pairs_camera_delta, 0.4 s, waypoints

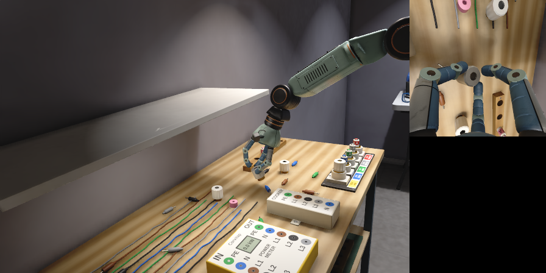R 167 100 1055, -35 89 30, -36 -42 83, 30, tips 0 -27 147, 13 8 144, -23 14 147. Base. Camera 514, -9 -95 -30

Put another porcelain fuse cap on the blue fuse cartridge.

position x=+97 y=-22 z=+32 rotation rx=-4.3 ry=-3.9 rz=-4.3 grip=-18 thumb thumb_x=+0 thumb_y=+11 thumb_z=-4 index index_x=-6 index_y=-4 index_z=-3 middle middle_x=+13 middle_y=-12 middle_z=-6 | base forward=+0 left=+0 turn_left=+0.0
